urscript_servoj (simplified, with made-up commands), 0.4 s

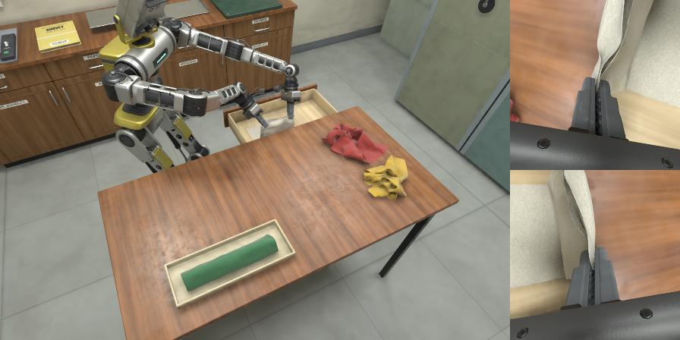R joints 86 0 -111 79 -132 67 47, 544 58 849, 63 1 -78, 59 -65 47, 3. L joints 70 17 -59 33 -93 72 -134, 644 150 850, 16 -48 -86, -60 65 -47, 3. Torso joints 392. Base. Camera 822 -1032 1845, -18 62 -76, 96 29 1
right: servoj([1.5029, -0.0014, -1.9446, 1.3791, -2.3054, 1.1629, 0.8259])
right: rq_move(249)
left: servoj([1.2231, 0.2940, -1.0333, 0.5783, -1.6317, 1.2604, -2.3324])
left: rq_move(248)
set_torso([0.392])
set_base([0.000, 0.000, 0.0000])

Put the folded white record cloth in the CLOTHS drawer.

right: servoj([1.4751, -0.0113, -1.9583, 1.3542, -2.3282, 1.1454, 0.8346])
right: rq_move(255)
left: servoj([1.2123, 0.2731, -1.0335, 0.5290, -1.6291, 1.2393, -2.3677])
left: rq_move(255)
